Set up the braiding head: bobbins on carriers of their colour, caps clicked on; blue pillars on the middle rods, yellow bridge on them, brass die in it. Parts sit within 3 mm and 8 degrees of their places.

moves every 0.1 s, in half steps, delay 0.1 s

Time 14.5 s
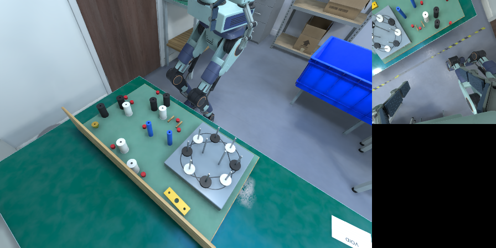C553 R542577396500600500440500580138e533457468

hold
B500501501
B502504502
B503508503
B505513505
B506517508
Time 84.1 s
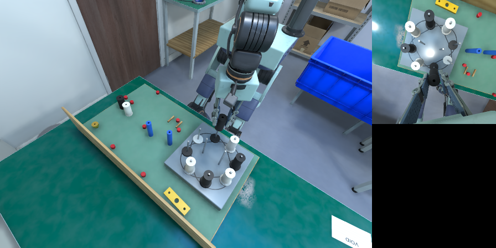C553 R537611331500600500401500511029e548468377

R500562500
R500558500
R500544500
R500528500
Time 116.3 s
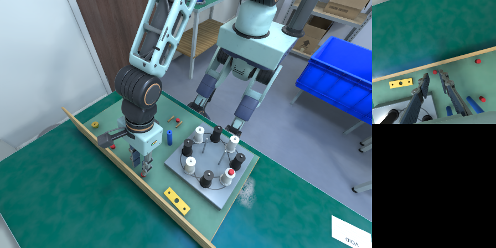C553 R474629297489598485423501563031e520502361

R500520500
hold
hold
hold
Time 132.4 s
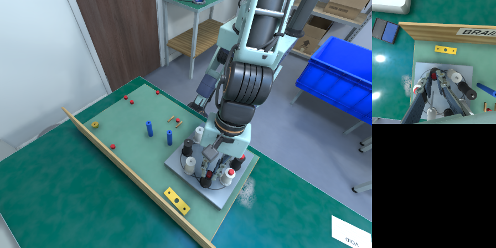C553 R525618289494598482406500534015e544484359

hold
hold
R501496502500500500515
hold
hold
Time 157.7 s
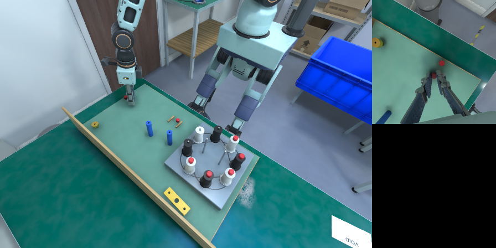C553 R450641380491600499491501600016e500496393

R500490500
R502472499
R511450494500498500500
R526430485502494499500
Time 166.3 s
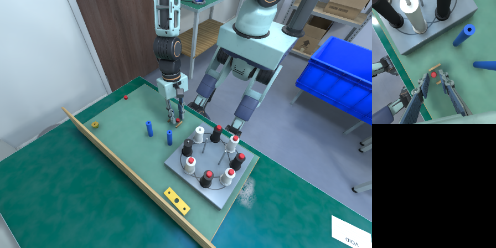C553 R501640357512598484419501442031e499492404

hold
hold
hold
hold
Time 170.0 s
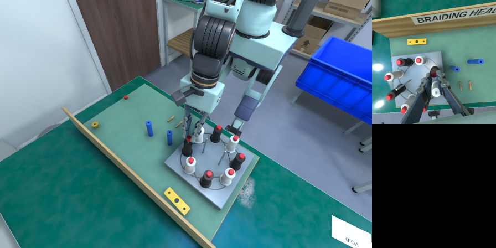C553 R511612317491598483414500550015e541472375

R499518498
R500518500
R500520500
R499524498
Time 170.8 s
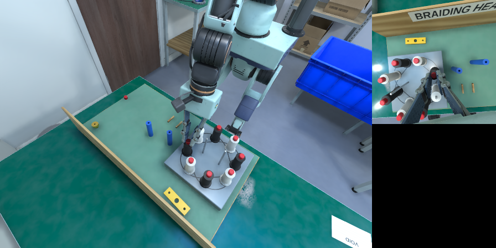C553 R511618317490598482414500551016e539476371

hold
hold
R500508500
R500498500
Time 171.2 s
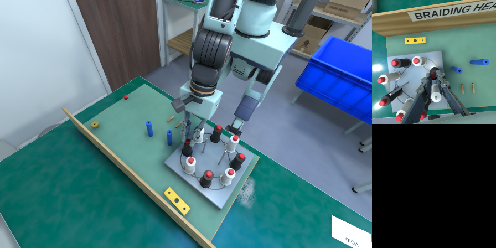C553 R511618317490598483414500551015e539476371

R501494502
hold
hold
R500494500500500500515
hold
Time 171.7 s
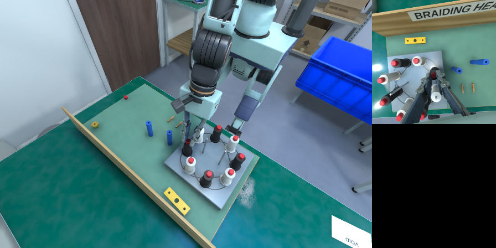C553 R511618317490598483414500551015e539475371

hold
R501500502
hold
hold
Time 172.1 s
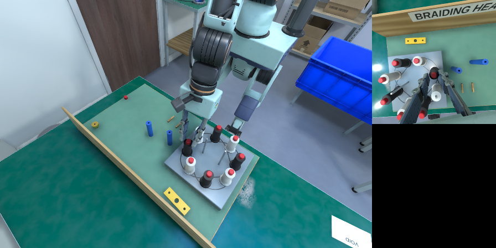C553 R511617317490598483414500551031e539475372

R500492500
R500476500
R489456510500504500500
R472442529502510499500
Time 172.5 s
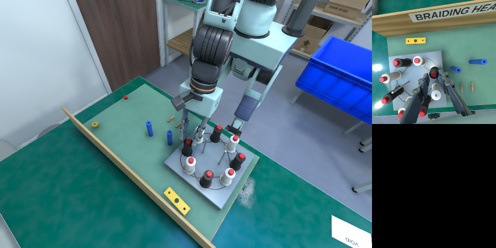C553 R511615317490598483414500551030e540474373

R453454548501516497500
R437486564501522497500
R426512574503524497500
R424522575503524497500
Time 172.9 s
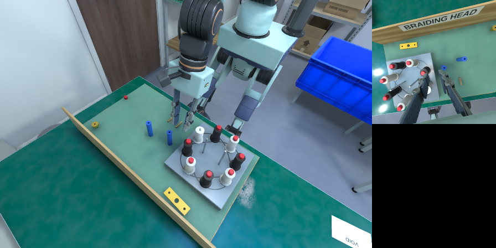C553 R502606326489598485420501560030e539469382

R426524574501524497500
R426522574502524499500
R427524576504526499500
R426522574503526497500
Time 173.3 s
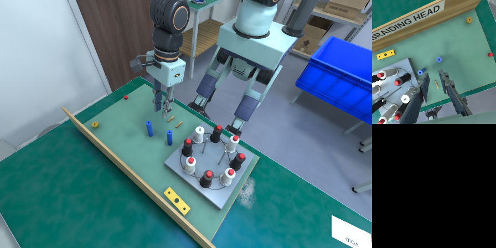C553 R486611343489599488432501573030e530471387

R424522575501526497500
R426522574502524499500
R428524573502524499500
R426524574502524499500
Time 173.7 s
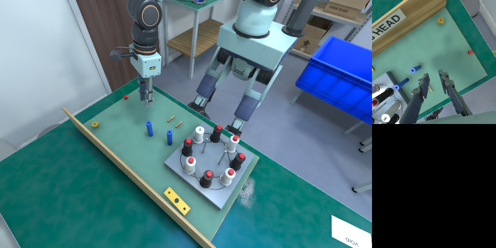C553 R468617360489599492449501586030e518477393

R425522577502524499500
R426522574503524497500
R429524571501524497500
R429528571502526499500
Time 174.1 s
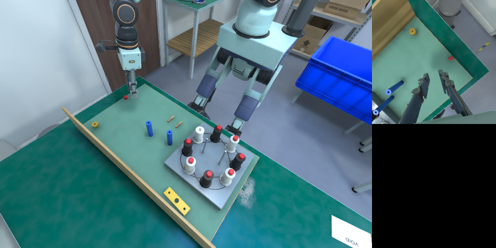C553 R454621375490599495463501593030e510482397

R442538560502520499500
R465550533502510499500
R486550515501504502500
R497536503501502502500
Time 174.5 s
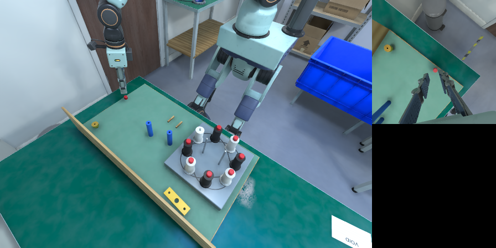C553 R442629387492600497477501597030e501491401

R500518500
hold
R500500500
hold
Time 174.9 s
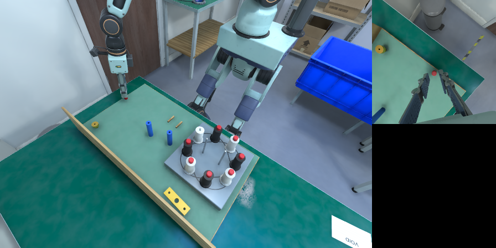C553 R441635387491600498478500598030e499494400

hold
R500510500
R500520500
R500526500
R500524500
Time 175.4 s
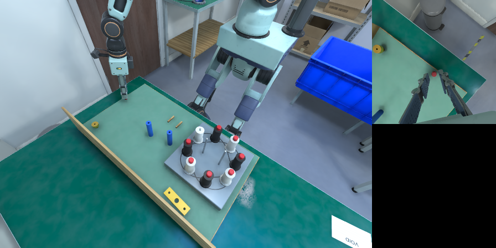C553 R441637387491600498478500598031e498496400

R500518500
R500512500
hold
hold
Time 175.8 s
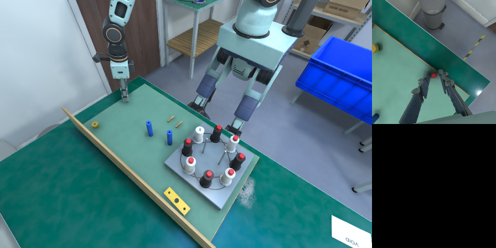C553 R441641387491600498478500598030e496499400

hold
R500500500500500500469
hold
hold
hold
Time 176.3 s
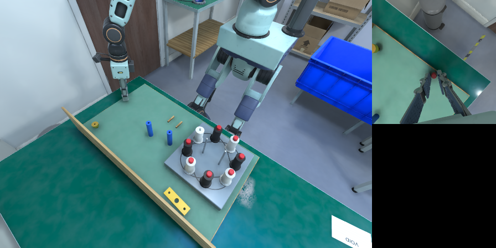C553 R441641387491600498478500598016e496499400

hold
hold
R500492500
R500474500
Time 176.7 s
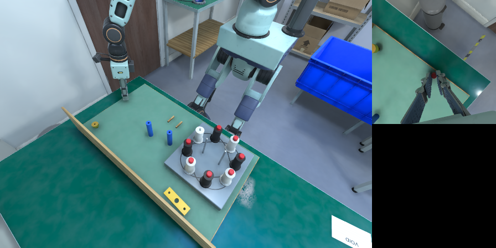C553 R441640387491600498478500598015e496498400

R508450493500498500500
R524428483500496500500
R546426467500488500500
R566444452502480499500
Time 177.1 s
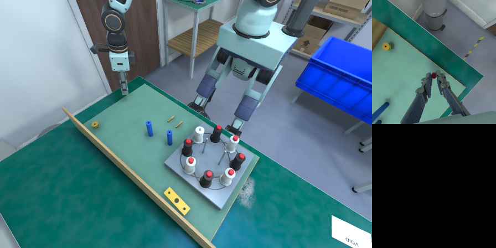C553 R446627384490599497474501596015e504487399

R577462442501474497500
R583472440501474497500
R585478439499474498500
R588478436499474498500
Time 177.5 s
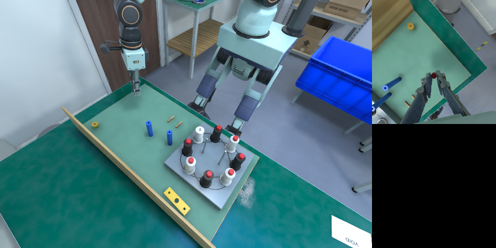C553 R461620373491600496458500591015e512480396

R586478437499474498500
R586478437500474500500e544474487
R586478437500474500500e544476487
R585478439499474498500e545478483
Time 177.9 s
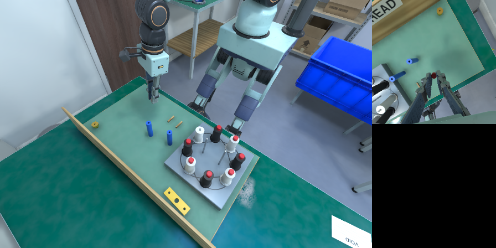C553 R480616359492599494441500581015e523473392

R585480439499474498500e545480483
R584478437499474498500
R584478437501474497500
R586478437501474497500
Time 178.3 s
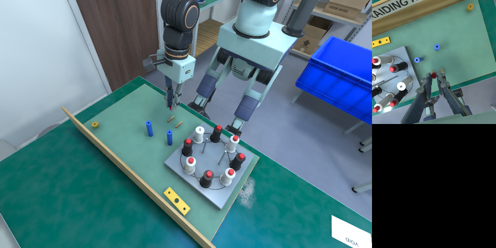C553 R498611346493600493427500568015e533469388

R585480439500476500500
R583478440498476501500
R571490448499478498500
R549510464499486498500
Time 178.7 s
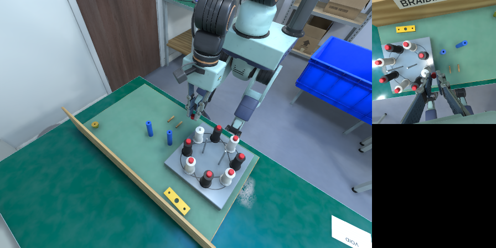C553 R516606333495600492415500553015e543466384

R525526481499492498500
R510526492
R502518499
R498510501
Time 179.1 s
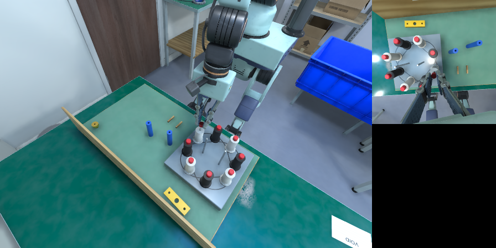C553 R521611329496600492413500548015e544468380

R499506503
hold
hold
hold
R499508498
